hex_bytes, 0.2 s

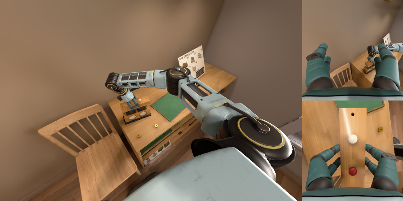R -108 515 432, 34 93 16, 40 1 -91, 50, tips 18 -33 130, 19 34 131, -19 33 131, -19 -33 131. L -375 112 132, 7 14 99, 100 1 -7, 112, tips 19 66 131, 19 -66 131, -19 -66 131, -19 66 131. Base. Head -33 48. Camera 673, 0 75 66, 100 0 0

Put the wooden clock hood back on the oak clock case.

7B18038BC7F07F57DBAE1800800800800800800800800800800800800800800800800800800000800800800800800800800800800800800800800800800800800
